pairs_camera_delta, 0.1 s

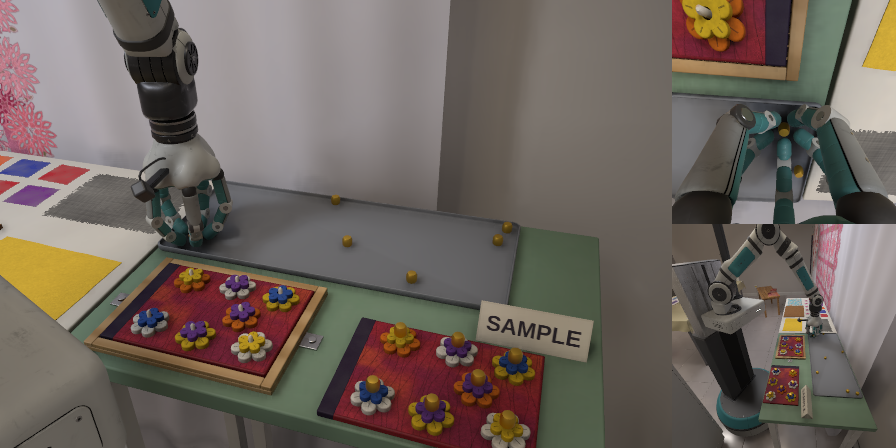R -206 10 884, 3 85 53, -37 -49 79, 23, tips 0 -19 146, 19 -6 146, 12 16 146, -11 16 147, -19 -6 146. Base. Camera 491, -3 -85 -53

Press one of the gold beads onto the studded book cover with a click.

position x=+0 y=+0 z=+0 grip=-8 thumb thumb_x=+0 thumb_y=+4 thumb_z=+0 index index_x=-4 index_y=+1 index_z=+0 middle middle_x=-2 middle_y=-3 middle_z=+0 ring ring_x=+3 ring_y=-4 ring_z=+0 little little_x=+4 little_y=+1 little_z=+0 | base forward=+0 left=+0 turn_left=+0.0
